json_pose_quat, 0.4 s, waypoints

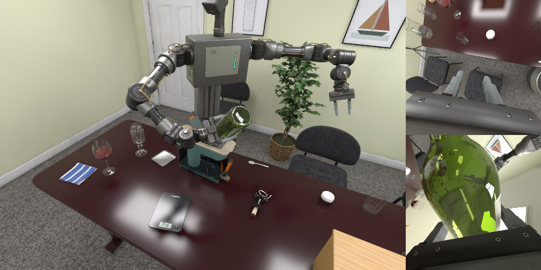R 543 -125 1202, 5 99 16, -77 -7 63, 98. L 579 531 1189, 44 8 -90, -67 -63 -39, 46. Base. Camera 1271 -514 1722, -77 27 -57, 32 95 2
{"right": {"position": [0.543, -0.125, 1.202], "rotation": [0.341, -0.262, 0.592, 0.682], "gripper": 0.098}, "left": {"position": [0.579, 0.531, 1.189], "rotation": [0.134, -0.883, 0.410, -0.186], "gripper": 0.046}, "base": [0.000, 0.000, 0.000]}

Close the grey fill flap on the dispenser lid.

{"right": {"position": [0.543, -0.124, 1.204], "rotation": [0.342, -0.262, 0.590, 0.682], "gripper": 0.088}, "left": {"position": [0.578, 0.532, 1.189]}}
